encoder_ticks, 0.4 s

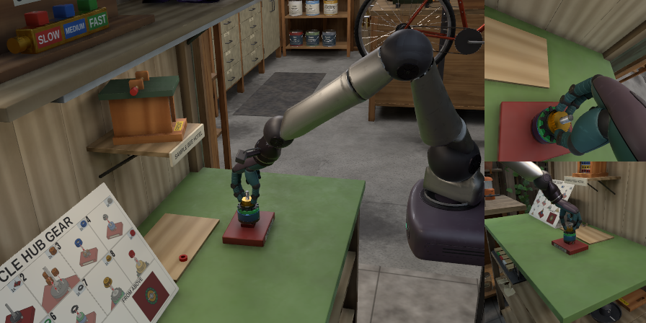R joints -55 36 -54 107 10 21 37, 562 57 102, 0 1 -100, 86 -50 -1, 23, tips 11 27 124, 25 64 125, 6 68 126, -10 40 59, -21 40 54. Torso joints 673. Base. Camera 157 1264 770, 30 -87 -40, -95 -29 -7
1420,2457,1439,3268,2161,2290,2468,23,11,27,124,25,64,125,6,68,126,-10,40,59,-21,40,54,673,0,0,2048

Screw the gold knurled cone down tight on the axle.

1330,2611,1304,3176,2210,2503,2738,5,21,46,119,23,57,123,6,57,121,-10,41,57,-21,41,51,673,0,0,2048
